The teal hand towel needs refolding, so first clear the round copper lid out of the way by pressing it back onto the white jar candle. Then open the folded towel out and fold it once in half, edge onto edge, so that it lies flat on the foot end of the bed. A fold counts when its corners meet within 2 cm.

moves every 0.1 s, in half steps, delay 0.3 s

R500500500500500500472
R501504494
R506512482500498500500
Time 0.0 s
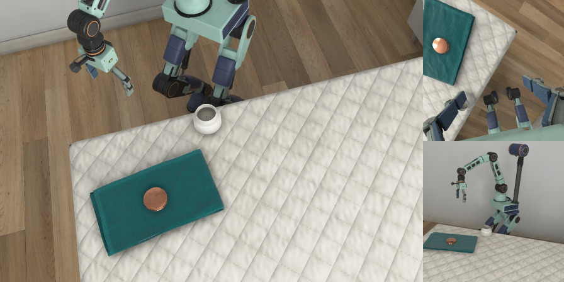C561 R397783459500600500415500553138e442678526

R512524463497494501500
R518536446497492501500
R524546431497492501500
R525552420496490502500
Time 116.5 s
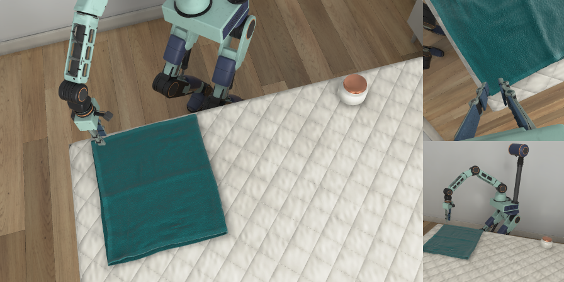C561 R375832437500600500501500400028e405715506

R489518496500498500500
R480534491500494500500
R473544487500492500500
R472548484500492500500
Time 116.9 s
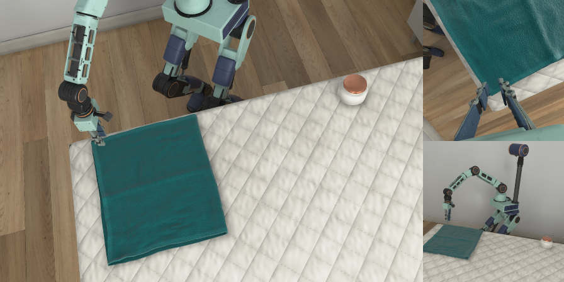C561 R374833437500600500501500400028e404716506

R476546486499492502500
R486538492
R493530496500498500500
R497522498
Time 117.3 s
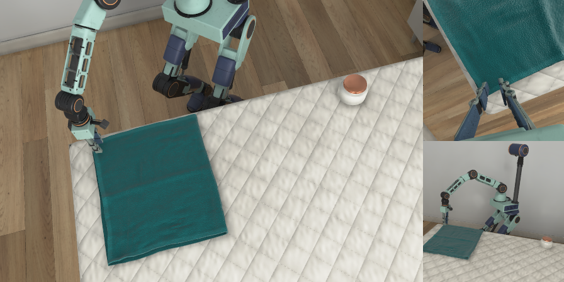C561 R369842434501600500507500400028e401725503

R500518500
R502510501
hold
R500502500
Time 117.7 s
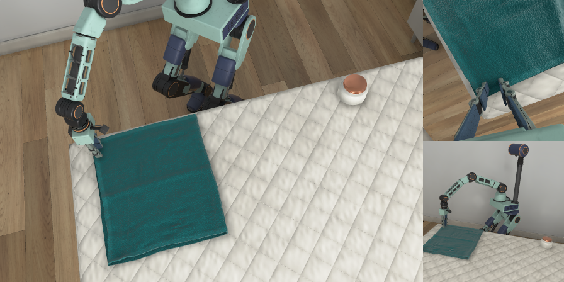C561 R367848433501600500509500400028e400732501

R500502500500500500503
R500502500500500500503
R501502503
R499502506
R497500510
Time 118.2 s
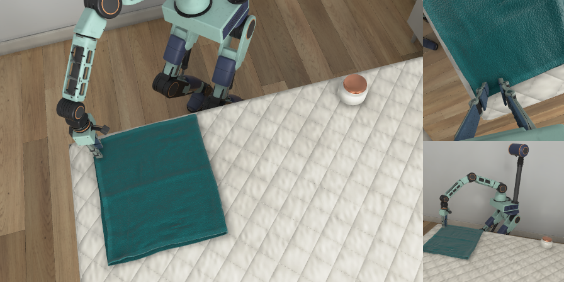C561 R367849433500600500509500400028e400733501

R498500511500500500497
R498502511
R497502510
hold
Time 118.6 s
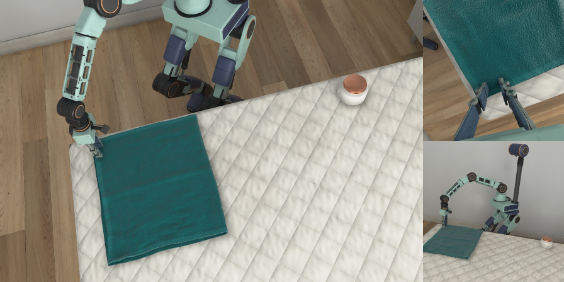C561 R367849434500600500509500400031e399732501

hold
hold
hold
R502488501
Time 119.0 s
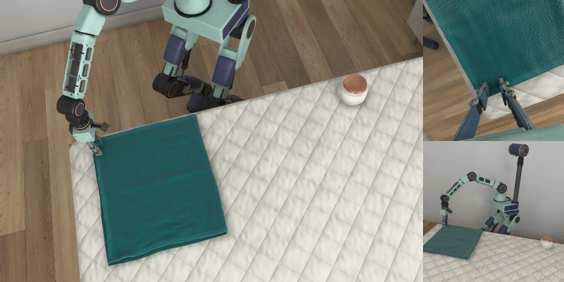C561 R367849436500600500509500400028e399731503

R505470503
R510442503
R517420503500502500540
R540416507500506500540
R563426511501510498540
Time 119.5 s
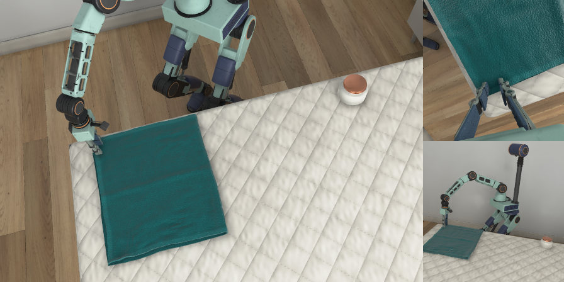C561 R367846437500600500509500400028e399728503

R585450517501516498540
R599478520501522498540
R605492522503524499540
R605494522503522499540
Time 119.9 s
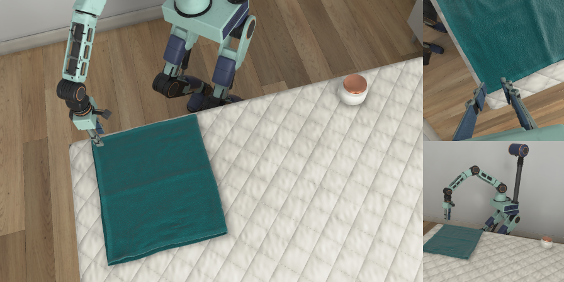C561 R376829438500600499504499400047e405713508

R606496520501522498540
R606496520500524500535
R604496521500524500500
R608496521501524498500
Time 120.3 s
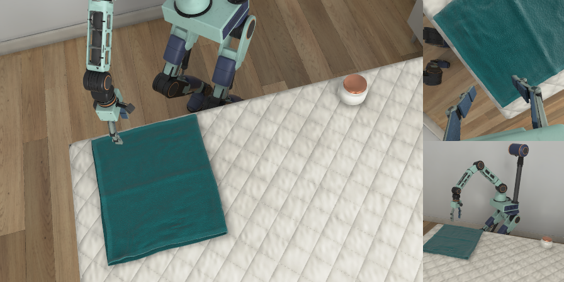C561 R398826443500600500487500401103e416700509

R608496521501522498500
R605496522501522498500
R607494523501524498500
R608496521501524498500
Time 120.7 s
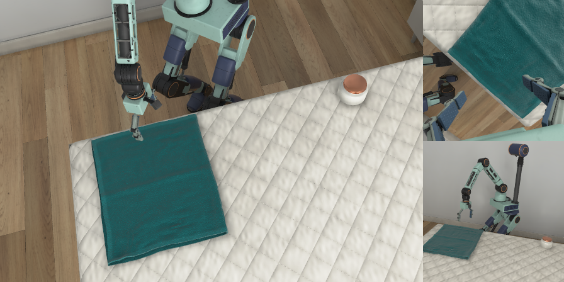C561 R419825447499600499472499404138e429692509

R604496521501522498500
R606496520501522498500
R608496521501522498500
R606496520501522498500
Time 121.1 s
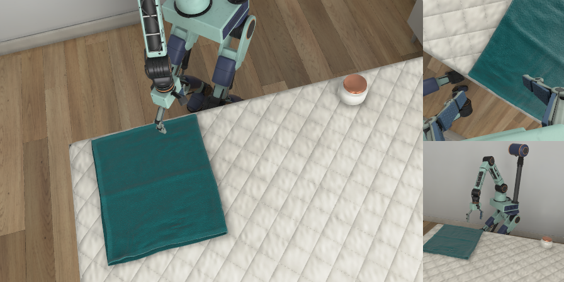C561 R445824452499600499453499412138e443687510

R605496522501524498500
R604496521501524498500
R608496521501522498500
R605496522500522500500
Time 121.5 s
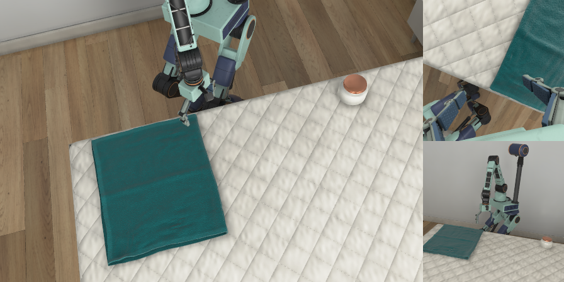C561 R469823457500600500439500421138e456684510

R605496522500524500500
R608496521501524498500
R606496520501522498500
R607496523501522498500
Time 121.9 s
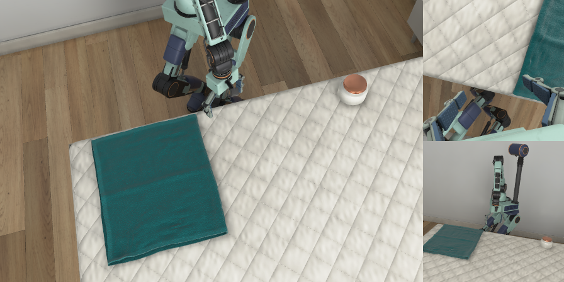C561 R489822461500600500427500432138e468683511

R606496520501524498500
R606496520501524498500
R605498522498522499500
R605496522498522499500
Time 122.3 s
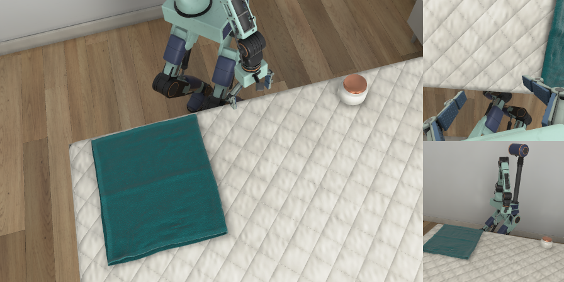C561 R516821467499600500415500448138e481685512

R605498522501522498500
R605498522501522498500
R605500522499520497500
R605502522499520497500
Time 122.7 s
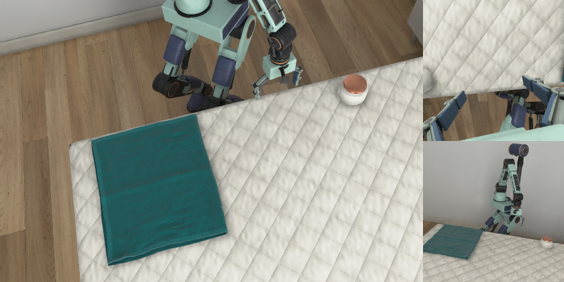C561 R539820471499600500407499464138e494688514

R607506523501520498500
R607508523500518500500
R604510523498516499500
R604512523499516497500
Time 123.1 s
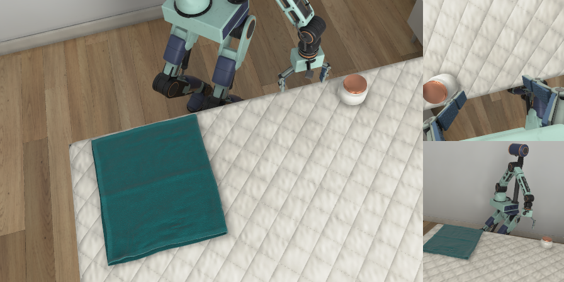C561 R559820476500600500402500478138e507695515

R603512522501514498500
R604514523501514498500
R600514523498514499500
R588512519498512499500
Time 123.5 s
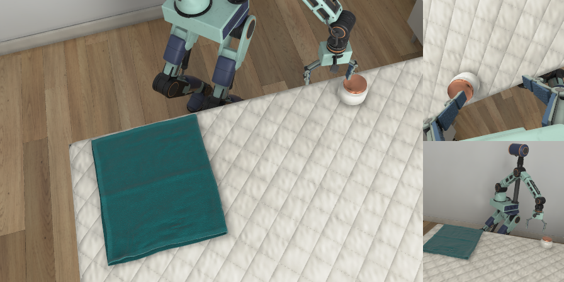C561 R586822481500600500400500493138e521706517

R565508512499508497500
R540506507499504497500
R519500504499502497500
R506500501
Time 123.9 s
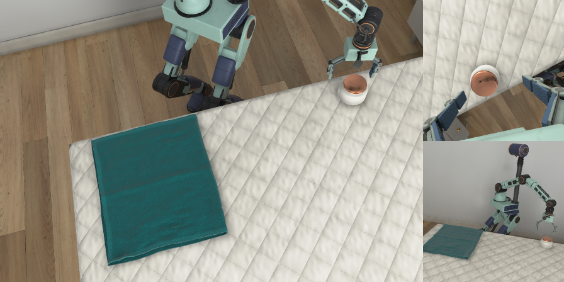C561 R607825486499600500400499504138e534722520

hold
hold
R503508499
R503520499
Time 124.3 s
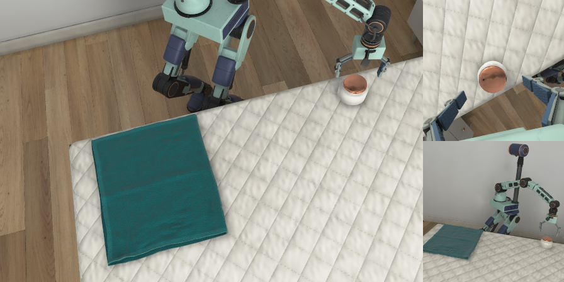C561 R612826487500600500400500506138e537727521

R503538499
R505548499
R505554499
R503554499
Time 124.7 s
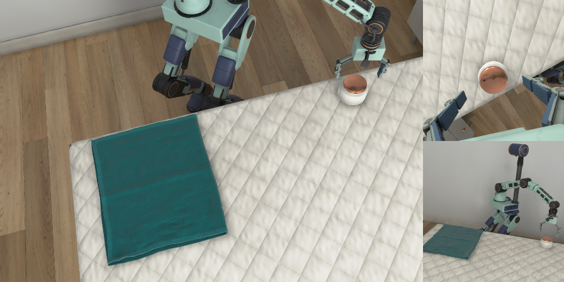C561 R613828487500600500400500506138e537728521

R501552498
R500550500
R500538500
R500526500
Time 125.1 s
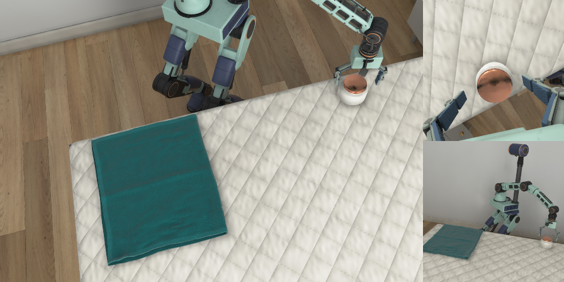C561 R614839487500600500400500506138e540735520

hold
R500504500
hold
R500500500500500500460
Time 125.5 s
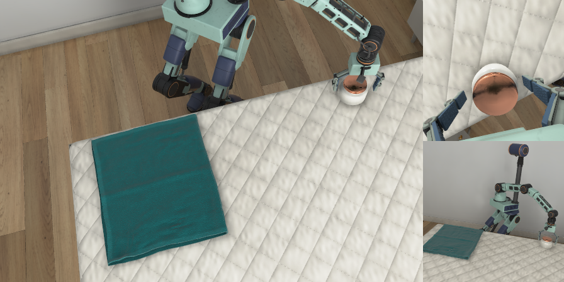C561 R614848487500600500400500506138e541741519

R500500500500500500460
R500500500500500500460
R500500500500500500466
hold
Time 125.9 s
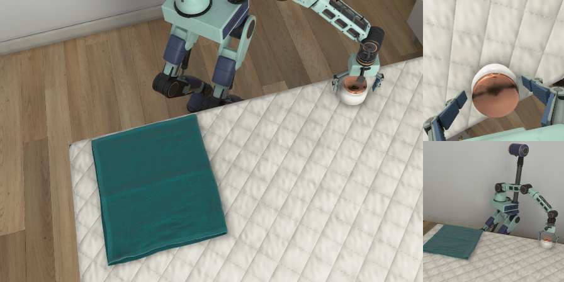C561 R614848487500600500400500506136e541741519

hold
hold
hold
R502488501
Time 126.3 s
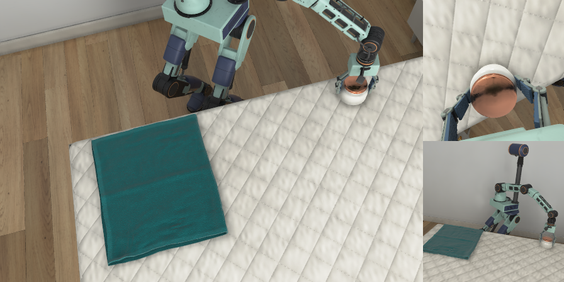C561 R613848487499600500400499506105e541741519

R498474499
R473460494498504499500
R444458489500506500500
R417468484500508500500
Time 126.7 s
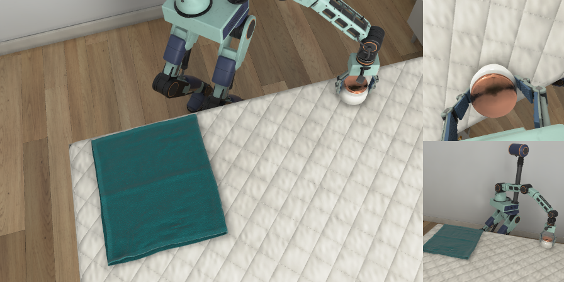C561 R613847487500600500400500506105e541741519

R403484483502510501500
R394494483502510501500
R395498481502510501500
R394496483501510503500
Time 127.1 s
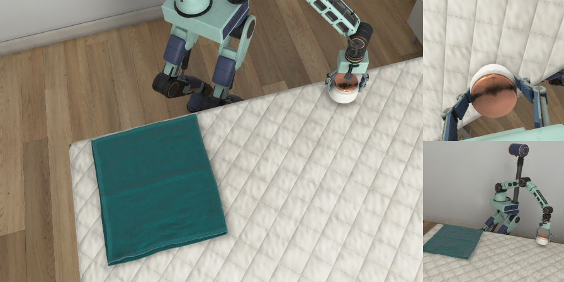C561 R600841484501600500401501511105e535725518

R396496484501510503500
R397496482499510502500
R397496482499510502500
R394496483502510501500
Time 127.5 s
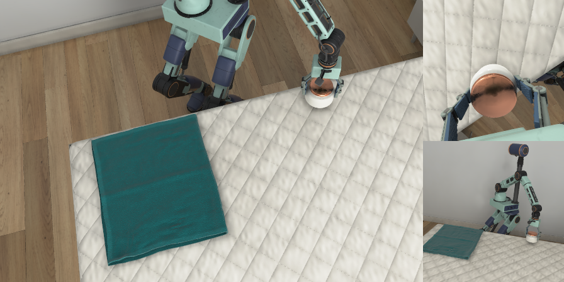C561 R577841481501600500402501519105e524711515

R397496482502510501500
R395498481501508503500
R399496483499508502500
R396496484500510500500
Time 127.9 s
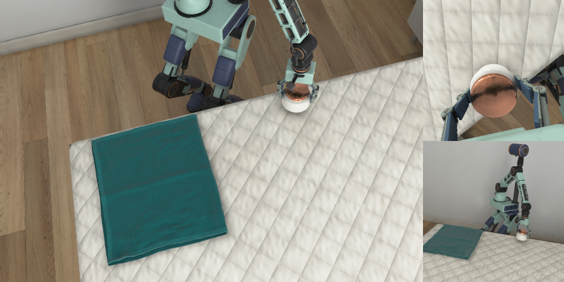C561 R554841477501600500403501526105e513702512

R394496483500510500500
R394498480501510503500
R397498482501510503500
R399496483500510500500
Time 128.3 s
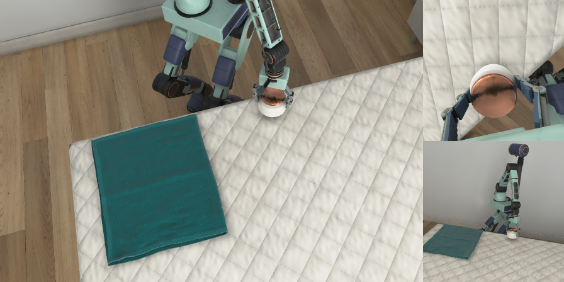C561 R531841473501600500406501533105e502696509

R396496484500510500500
R395496481501510503500
R394498483501510503500
R399502483500510500500
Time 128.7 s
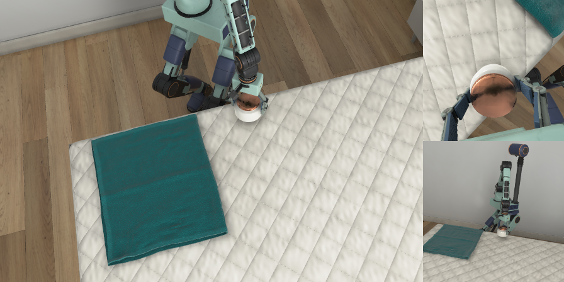C561 R508841469501600499408502540105e489693505

R409508486500510500500
R443520490
R479530497
R497528498
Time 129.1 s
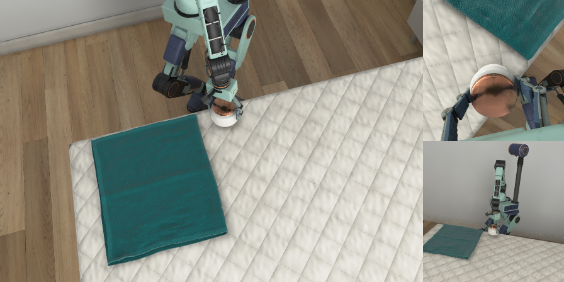C561 R486842465501600500412501547105e476692501

R500522500500500500532
hold
hold
hold
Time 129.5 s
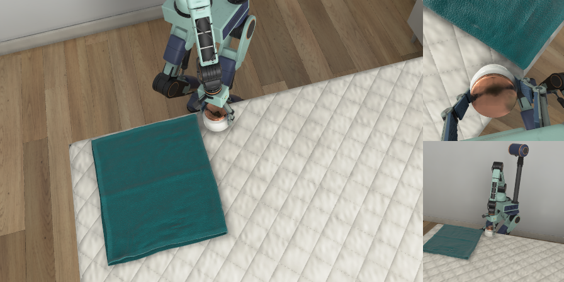C561 R480848464501600500412501548106e472696496

hold
hold
hold
hold
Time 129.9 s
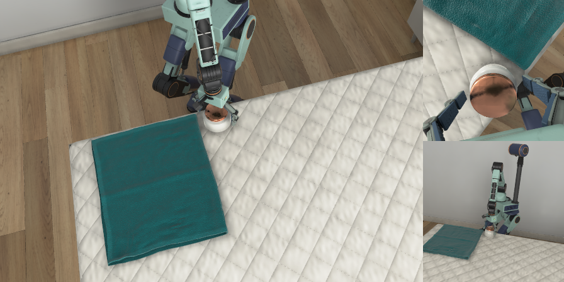C561 R480848464501600500412501548137e472697496

R500490500
R500474500
R500450500
R500428500
R507414504
R515408511
